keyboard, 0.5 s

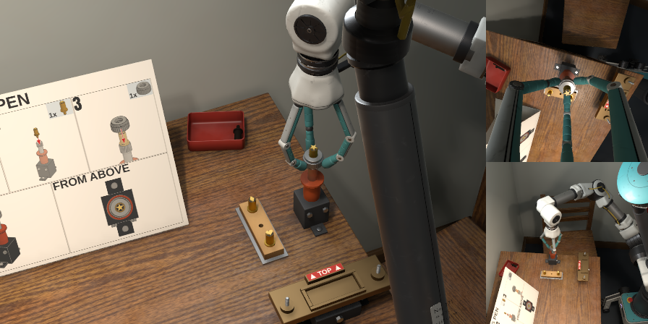R 80 981 899, 0 100 0, 11 0 -99, 29, tips 0 -21 199, 18 10 199, -18 10 199. Base. Camera 1134, -3 74 67, 100 4 0

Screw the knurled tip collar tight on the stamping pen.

> d1 w1 e59 x15
